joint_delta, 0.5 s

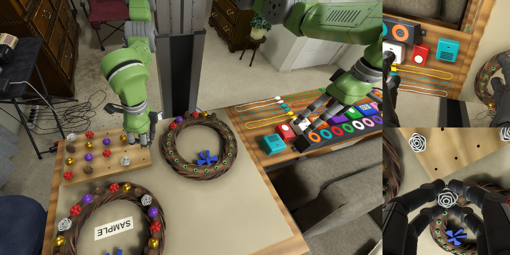R joints 11 -5 57 60 123 144 -41, 516 -285 149, 1 0 -100, -89 45 -1, 3, tips 19 -9 147, 18 11 146, -18 10 146, -18 -10 146. L joints 3 32 51 26 125 141 -137, 644 227 257, 0 1 -100, 19 -98 -1, 126, tips 18 74 147, 18 -74 147, -18 -74 147, -18 74 147. Torso joints 800. Base. Camera 833 -258 627, -54 22 -81, 30 95 6

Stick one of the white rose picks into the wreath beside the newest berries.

R389350553616454557564497t499505498i500494497m500495498r500506498 L500503496500502498502500 B500500500
